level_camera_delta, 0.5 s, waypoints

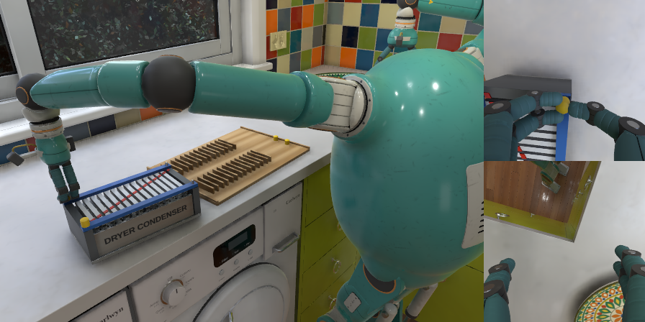R 516 324 1287, -1 100 0, -90 -1 43, 126, tips 0 -75 146, 12 74 147, -12 74 147. L -397 430 706, 3 100 -7, -63 7 77, 4, tips 0 12 129, 12 -10 131, -12 -8 130. Base. Camera 525, -1 45 89, 100 3 0

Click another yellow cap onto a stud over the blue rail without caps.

R500500500500500500500 L500499499500500500510t500506501i500496501m500495501 B500500500
